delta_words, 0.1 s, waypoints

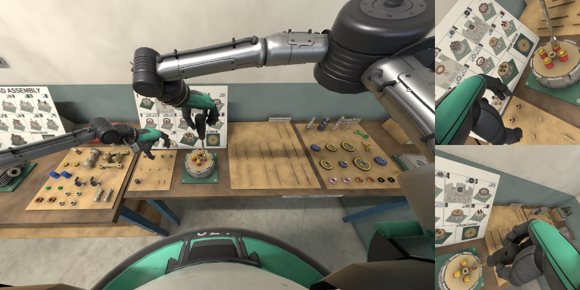R -58 317 345, 1 100 0, 70 -1 71, 34, tips 15 24 124, 22 72 126, 4 74 126, -13 68 121, -28 70 109. L -238 482 355, 1 100 -2, -56 -1 -83, 60, tips 15 -9 124, 23 -84 126, 6 -84 125, -10 -41 66, -21 -39 59. Base. Head -3 51. Camera 595, 0 78 62, 100 0 0

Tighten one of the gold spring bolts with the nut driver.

R away 1 open 3t500498500i500501500m500500500r500504500l500504500 L up 1 close 1t500500500i500500500m500500500r500500500l500500500 B500500500 E500499
